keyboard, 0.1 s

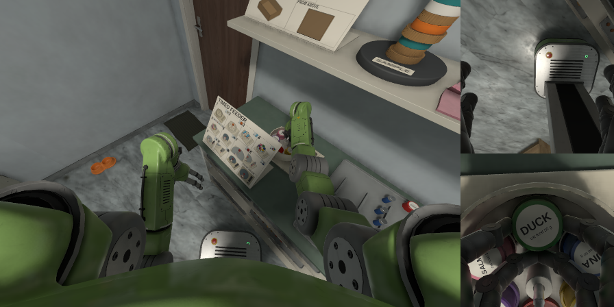R 361 722 560, 19 97 16, 65 0 -76, 43, tips 18 -29 146, 18 30 147, -18 5 144, -18 -5 144. L -195 606 235, 0 100 0, 100 0 -6, 126, tips 18 74 147, 18 -74 147, -18 -74 147, -18 74 147. Base. Camera 785, 0 85 53, 100 0 0

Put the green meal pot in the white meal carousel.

R> x20 thumb 0 -27 8 index -1 29 12
